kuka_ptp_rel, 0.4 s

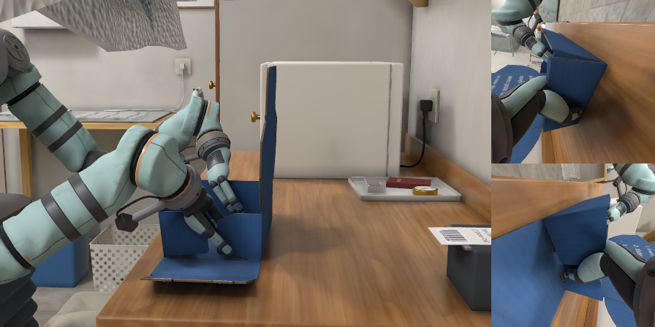R joints 34 16 -8 100 71 -91 -48, 558 -111 17, 59 -1 -80, 2 100 0, 0, tips 12 34 104, 18 44 105, 4 42 105. L joints 38 18 -10 97 76 -94 -42, 558 101 22, 52 0 -85, 0 100 0, 6, tips 11 -32 102, 16 -50 103, 4 -52 103. Torso joints 233. Base. Camera 645 -1000 298, -7 98 -17, 100 7 0

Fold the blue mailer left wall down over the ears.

L: PTP_REL {A1 -0.27, A2 -0.17, A3 -0.08, A4 -0.29, A5 -0.34, A6 0.50, A7 -0.56}
L: GRIP(0.0)
L: SET_thumb({thumb_x -0.1, thumb_y -2.0, thumb_z -0.8})
L: SET_index({index_x -0.2, index_y 1.5, index_z -0.8})
